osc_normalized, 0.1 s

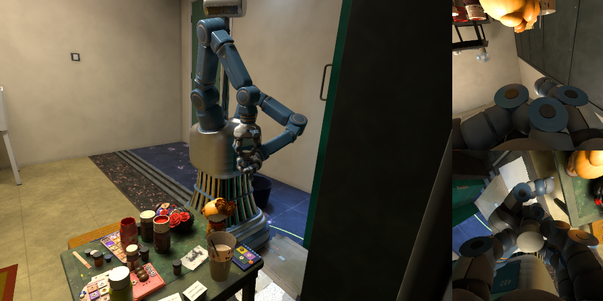R 403 -246 762, 2 5 -100, -45 -89 -6, 25, tips 0 -23 117, 15 24 118, -16 24 118. L 422 -287 697, 37 -93 -4, 93 37 4, 0, tips 0 20 119, 15 12 51, -16 14 76. Camera 1034 -932 1042, -71 64 -29, 66 75 4

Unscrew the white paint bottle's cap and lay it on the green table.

[0.000, 0.000, 0.000, 0.000, 0.000, 0.000, 0.87, 0.000, 0.023, -0.012, 0.000, -0.021, -0.009, 0.003, -0.020, -0.010, 0.000, 0.000, 0.000, 0.000, 0.000, 0.000, 0.90, 0.000, 0.000, 0.000, 0.000, 0.000, 0.000, 0.000, 0.000, 0.000]
